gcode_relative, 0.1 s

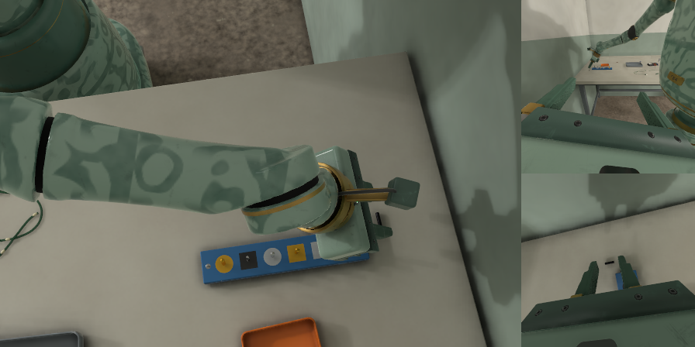R 488 -628 41, 57 -7 -82, -11 -99 0, 36. L 358 108 234, -7 -99 -8, -96 9 -26, 110. Camera 325 -744 658, 7 31 -95, 96 -27 -2

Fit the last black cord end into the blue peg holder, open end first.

T1 G91 G1 X4.1 Y-0.8 Z-7.4
